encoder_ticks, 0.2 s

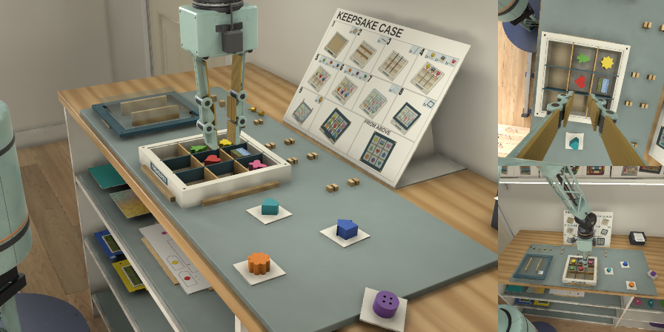R joints 82 28 123 0 29 -134, 112 -610 107, 0 -1 -100, 78 -63 1, 35. Torso joints 48. Base. Camera -879 -1059 546, 84 33 -43, 37 -93 0
2987,2362,3444,2053,2381,523,35,48,0,0,2048

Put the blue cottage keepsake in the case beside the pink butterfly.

3013,2392,3378,2050,2419,487,48,48,0,0,2048
